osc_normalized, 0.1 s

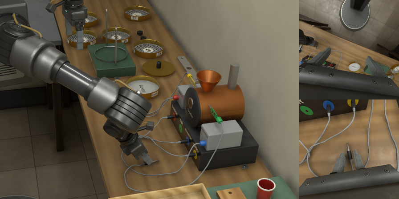R 469 -341 29, 54 -4 -84, -6 -100 0, 26. L 315 -33 379, 0 0 -100, 0 100 0, 110. Camera -157 -1553 1159, 38 75 -54, 90 -43 5

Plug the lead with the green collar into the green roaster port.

[0.002, -0.001, -0.014, 0.000, 0.000, 0.000, 0.52, 0.000, 0.000, 0.000, 0.000, 0.000, 0.000, -1.00]
